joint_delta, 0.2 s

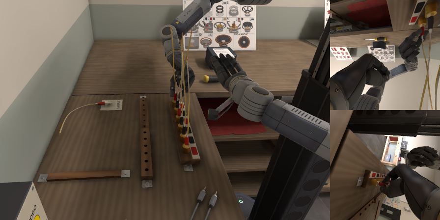R joints 86 79 -128 104 -40 58 3, 303 -180 64, 47 63 -61, -80 60 0, 0, tips 14 35 124, 16 57 126, 6 44 67, -9 40 59, -21 40 53. L joints -50 -25 -3 120 79 -39 137, 196 -152 196, 34 -82 46, 48 57 66, 0, tips 15 -41 123, 22 -51 126, 4 -50 125, -12 -51 122, -27 -53 109. Torso joints 631. Base. Camera 466 542 493, -14 -82 -56, -99 15 3

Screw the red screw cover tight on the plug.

R658490410630475259561499t503509498i502491497m500500498r499501498l500501499 L500500500500500500501500t500498499i499503499m500501500r500500500l500500500 B500500500
